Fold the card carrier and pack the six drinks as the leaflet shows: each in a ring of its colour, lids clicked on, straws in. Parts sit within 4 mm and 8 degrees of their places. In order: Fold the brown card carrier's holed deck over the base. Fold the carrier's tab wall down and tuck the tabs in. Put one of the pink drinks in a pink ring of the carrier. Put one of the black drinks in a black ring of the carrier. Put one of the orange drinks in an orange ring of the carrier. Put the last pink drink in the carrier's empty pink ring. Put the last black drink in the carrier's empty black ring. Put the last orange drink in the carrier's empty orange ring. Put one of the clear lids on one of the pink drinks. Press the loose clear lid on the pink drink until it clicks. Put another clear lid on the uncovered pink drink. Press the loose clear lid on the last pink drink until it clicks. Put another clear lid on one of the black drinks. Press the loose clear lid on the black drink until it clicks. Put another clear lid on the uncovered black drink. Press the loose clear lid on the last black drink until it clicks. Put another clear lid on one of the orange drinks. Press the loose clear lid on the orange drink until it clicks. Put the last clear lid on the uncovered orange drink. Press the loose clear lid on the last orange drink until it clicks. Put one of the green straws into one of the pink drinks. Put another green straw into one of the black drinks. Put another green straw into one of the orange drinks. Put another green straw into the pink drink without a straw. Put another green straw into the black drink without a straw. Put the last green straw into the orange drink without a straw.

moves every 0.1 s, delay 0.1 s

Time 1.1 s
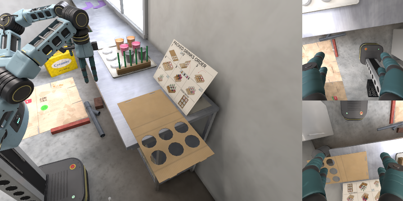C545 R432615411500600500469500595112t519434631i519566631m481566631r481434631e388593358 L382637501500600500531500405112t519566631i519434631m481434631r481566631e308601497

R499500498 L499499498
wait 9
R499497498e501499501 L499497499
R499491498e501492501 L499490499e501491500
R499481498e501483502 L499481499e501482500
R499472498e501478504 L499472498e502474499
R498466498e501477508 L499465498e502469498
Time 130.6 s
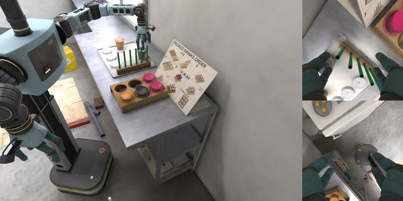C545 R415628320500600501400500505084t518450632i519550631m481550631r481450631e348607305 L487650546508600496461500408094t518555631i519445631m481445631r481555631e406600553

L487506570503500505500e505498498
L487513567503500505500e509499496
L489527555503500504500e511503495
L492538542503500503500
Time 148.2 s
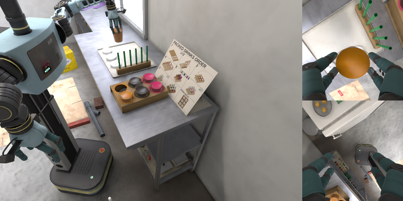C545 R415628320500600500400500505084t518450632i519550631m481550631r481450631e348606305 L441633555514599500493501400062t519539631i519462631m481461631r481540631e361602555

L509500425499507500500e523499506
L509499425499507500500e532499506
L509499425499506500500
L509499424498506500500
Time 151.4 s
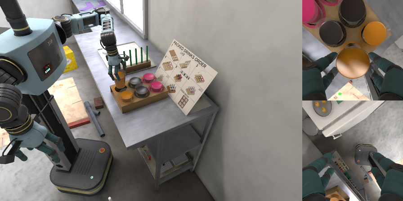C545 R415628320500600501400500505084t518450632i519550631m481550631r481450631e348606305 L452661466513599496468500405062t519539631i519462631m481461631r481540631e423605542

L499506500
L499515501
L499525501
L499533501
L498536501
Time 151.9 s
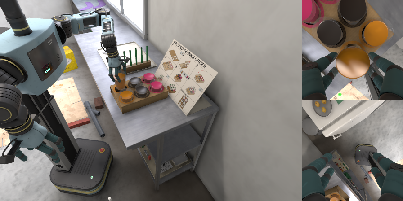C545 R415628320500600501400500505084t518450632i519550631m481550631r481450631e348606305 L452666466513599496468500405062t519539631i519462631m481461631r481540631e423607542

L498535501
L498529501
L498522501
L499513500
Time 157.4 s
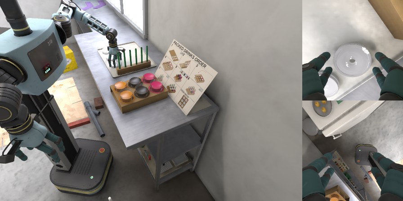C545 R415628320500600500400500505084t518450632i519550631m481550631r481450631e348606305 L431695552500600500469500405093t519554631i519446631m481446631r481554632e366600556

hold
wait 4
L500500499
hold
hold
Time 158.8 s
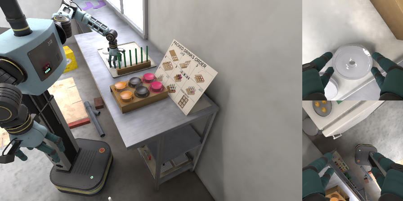C545 R415628320500600500400500505084t518450632i519550631m481550631r481450631e348606305 L431696552500600500469500405077t519546631i519453631m481452631r481548632e367600557

Lt500497500i500504500m500505500r500497500
hold
Lm500506501
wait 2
L499490500
L499479500
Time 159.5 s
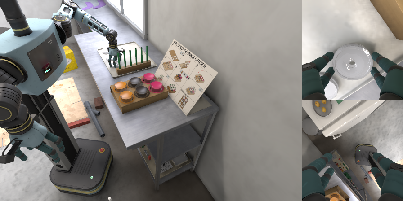C545 R415628320500600500400500505084t518450632i519550631m481550631r481450631e348606305 L431695552500600500469500405077t519546631i519454631m481452631r481548631e367600556

L499462500e480499495
L499448500
L499437500
L499431499
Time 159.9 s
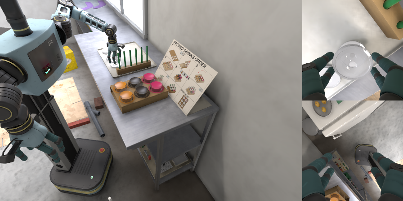C545 R415628320500600500400500506084t518450632i519550631m481550631r481450631e348607305 L431681552501600500469500405077t519546631i519454631m481452631r481548631e360598555

L502429496e484497495
L506430492e493499498
L515438481e510504504
L525449470
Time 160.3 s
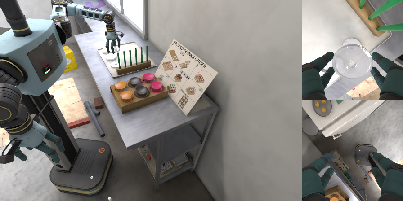C545 R415628320500600500400500505084t518450632i519550631m481550631r481450631e348606305 L433660550501600500469500405077t519546631i519454631m481452631r481548631e357598554

L535465458
L542480451
L546491446
L547496445
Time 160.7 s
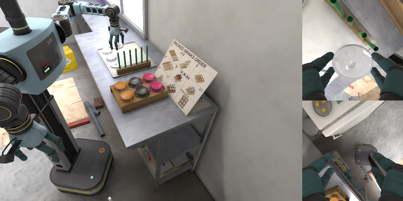C545 R415628320500600500400500505084t518450632i519550631m481550631r481450631e348606305 L445651536500600500469500405077t519546631i519454631m481452631r481548631e372598557

L546499444
L546499444
L546499443
L546499443
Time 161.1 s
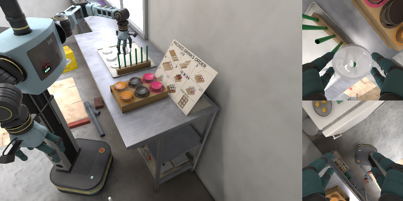C545 R415628320500600500400500505084t518450632i519550631m481550631r481450631e348606305 L460651519499600500469500405077t519546631i519454631m481452631r481548631e394599556

L546499444
L546500444
L547500444
L547500444
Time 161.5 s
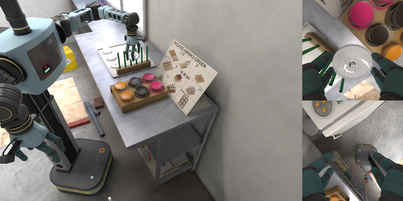C545 R415628320500600500400500505084t518450632i519550631m481550631r481450631e348606305 L475651501499600500469500405077t519546631i519454631m481452631r481548631e415601548

L547499444
L546499444
L546500444
L545504446
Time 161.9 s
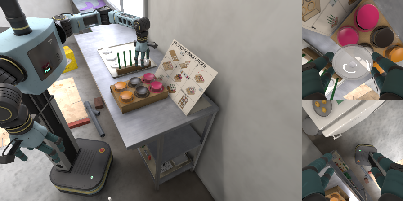C545 R415628320500600500400500505084t518450632i519550631m481550631r481450631e347606305 L490651483499600500469500405077t519546631i519454631m481452631r481548631e432603533

L540515452
L533526461500499498500
L522532475
L512530487
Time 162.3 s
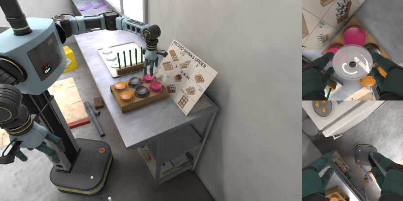C545 R415628320500600501400500505084t518450632i519550631m481550631r481450631e347606305 L501657469499600500470500405077t519546631i519454631m481452631r481548631e442605518

L505521496
hold
hold
hold
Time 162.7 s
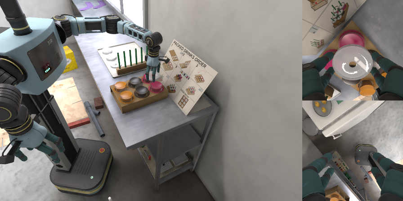C545 R415628320500600501400500505084t518450632i519550631m481550631r481450631e347606305 L502662468500600500470500405077t519546631i519454631m481452631r481548631e442607516

hold
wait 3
L498499502
L498499503
hold
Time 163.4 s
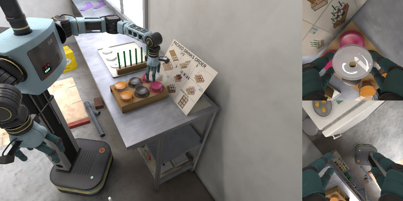C545 R415628320500600501400500505084t518450632i519550631m481550631r481450631e347606305 L502663468500600500470500405077t519546631i519454631m481452631r481548631e442607517

hold
hold
hold
L505506499
L512514497
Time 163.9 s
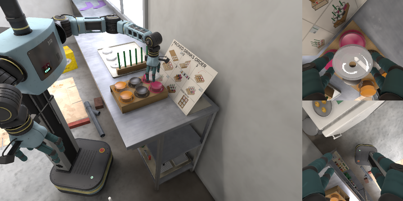C545 R415628320500600501400500505084t518450632i519550631m481550631r481450631e347606305 L502662469500600500470500405077t519546631i519454631m481452631r481548631e442607517

L516524496
L516531496
L511530497
L506525499
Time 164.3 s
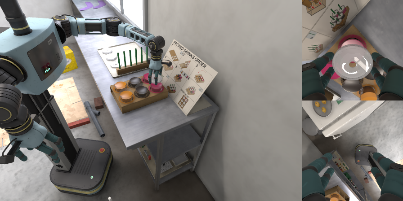C545 R415628320500600501400500505084t518450632i519550631m481550631r481450631e347606305 L507670467500600500470500405077t519546631i519454631m481452631r481548631e444610510

L501516500
hold
hold
L499501501
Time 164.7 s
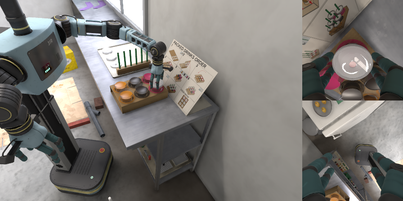C545 R415628320500600501400500505084t518450632i519550631m481550631r481450631e347606305 L508675467500600500470500405077t519546631i519454631m481452631r481548631e444612509

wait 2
L499500501500501500500t500498500i500503500m500504500
Lt500499500i500501500m500501500r500499500
Lt500501500i500499500m500499500r500501500
L499499501500501500500t500503500i500497500m500497500r500503500
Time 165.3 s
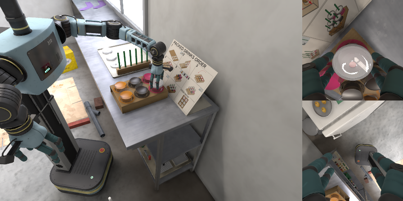C545 R415628320500600501400500505084t518450632i519550631m481550631r481450631e347606305 L508675467500600500469500405078t519547631i519453631m481452631r481549631e444612509

L499493501t500503500i500497500m500497500r500503500
L499486501
L499481501t500502500i500498500m500499500r500500499
L499480501r500499500
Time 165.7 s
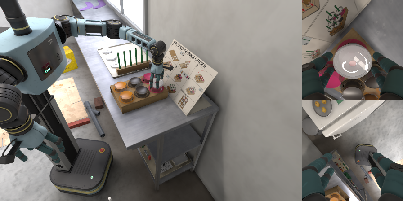C545 R415628320500600501400500505084t518450632i519550631m481550631r481450631e347606305 L508672467500600500468500405084t519550631i519450631m481449631r481551631e444610510

L499485501
hold
L499496501
Lr500501500
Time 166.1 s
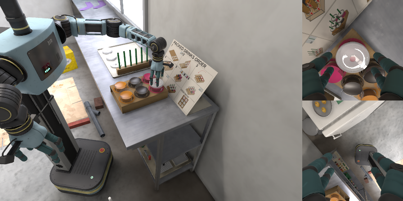C545 R415628320500600501400500505084t518450632i519550631m481550631r481450631e347606305 L508668467500600500469500405085t519551631i519450631m481449631r481550631e445609510

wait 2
Lt500487500i500512500m500512500r500488500
Lr500488500
Lt500488500i500512500m500512500r500489500
Lt500488500i500512500m500512500r500489500
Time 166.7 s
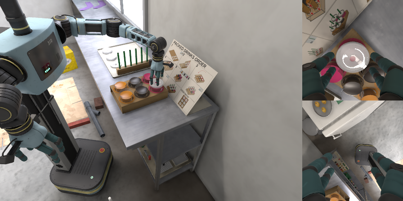C545 R415628320500600501400500505084t518450632i519550631m481550631r481450631e347606305 L508668467500600500469500405065t519540631i519459631m481458631r481542631e445609510

Lt500488500i500512500m500512500r500488500
Lt500489500i500512500m500512500r500488500
Lt500495500i500505500m500505500r500495500
Lt500497500i500505500m500505500r500495500
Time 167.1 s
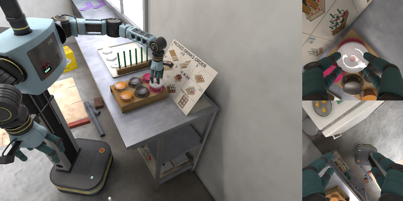C545 R415628320500600501400500505084t518450632i519550631m481550631r481450631e347606305 L508668467500600500469500405040t519527631i519471631m481471631r481529631e445609510

Lt500495499i500507498m500507498r500493498
Lt500486496i500521493m500522493r500478493
L499502501t500495499i500507498m500508498r500492498
L498507501t500504501i500496501m500496501r500503501
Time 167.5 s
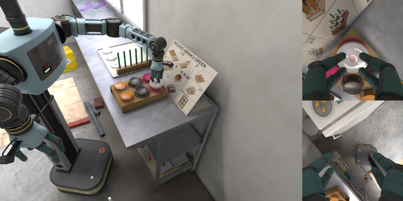C545 R415628320500600501400500505084t518450632i519550631m481550631r481450631e347606305 L508668467500600500469500405016t519517629i519485628m481485628r481515628e445609510

L498511501r500510503
L498513501
L498514502
L498514502
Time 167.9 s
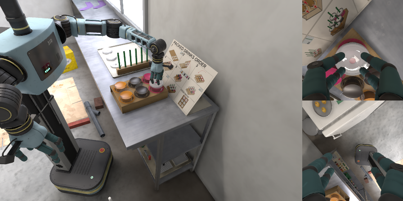C545 R415628320500600501400500505084t518450632i519550631m481550631r481450631e347606305 L508672467500600500469500405032t519524631i519476630m481476630r481524631e444610510

L498513502i500499501m500499501
L499513502
L499510502t500502501r500502501
L499503502
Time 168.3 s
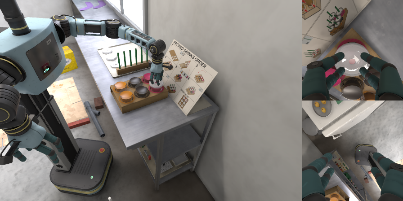C545 R414628319500600501400500505084t518450632i519550631m481550631r481450631e348606305 L508672467501600500469500405032t519524630i519475631m481475630r481523630e444611509

L499495502r500503502
L499488502
L499485502t500502501m500499501r500503501
L498486501r500501500
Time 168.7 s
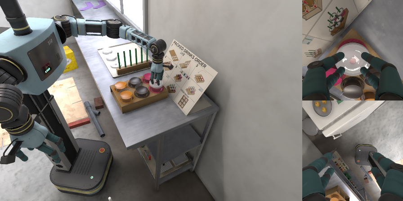C545 R415628320500600501400500505084t518450632i519550631m481550631r481450631e348606305 L508670467500600500469500405035t519526631i519475631m481475631r481526632e444610510

Lt500499500r500499500
hold
Lm500500499r500499499
hold
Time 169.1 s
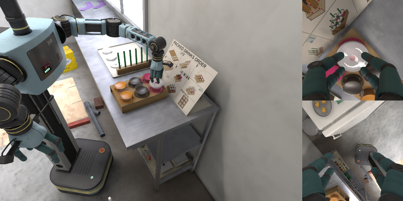C545 R415628320500600501400500505084t518450632i519550631m481550631r481450631e347606305 L508668467500600500469500405034t519525632i519475631m481475632r481525632e444609510

hold
L498489502t500511500i500489500m500489500r500511500
L496477503t500523500i500477500m500477500r500523500
L490462510t500527499i500472499m500473500r500527500
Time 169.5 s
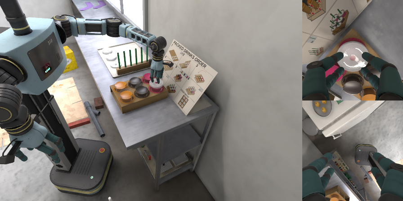C545 R415628320500600501400500505084t518450632i519550631m481550631r481450631e347606305 L508666467500600500469500405052t519535632i519467632m481466631r481533631e444608511

L482454519i500479499e493478525
L471458533e483482541
L460469544e474486552
L452481552t500501500e464493558
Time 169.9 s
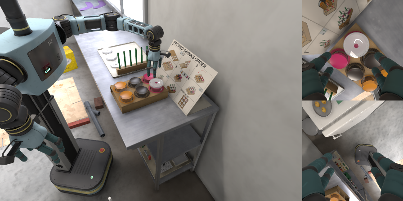C545 R415628320500600501400500505084t518450632i519550631m481550631r481450631e348606305 L501653475501600500468501405091t519553631i519447631m481447631r481553631e440602522

L448491556
L447496558r500501500
L446499558
L446500558
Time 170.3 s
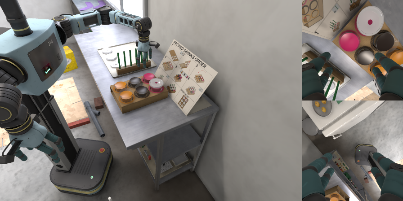C545 R415628320500600501400500505084t518450632i519550631m481550631r481450631e348607305 L485651492502600500468500405092t519554631i519446631m481447631r481554631e425602541

L446500558
L446501558
L445501558
L445500557
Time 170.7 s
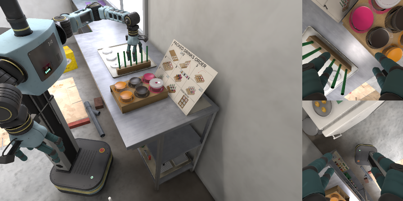C545 R415628320500600501400500505084t518450632i519550631m481550631r481450631e348607305 L469651510501600500468500405092t519554631i519446631m481447631r481554631e405601553

L446500557
L446500557
L446501557
L446501557
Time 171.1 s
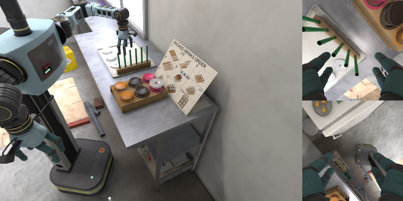C545 R415628320500600501400500505084t518450632i519550631m481550631r481450631e348606305 L453651528501600500468500405092t519554631i519446631m481447631r481554631e382599558

L447505557e433496493
L451517552500499501500e440498490
L457533546e451500489
L467550534e468498491
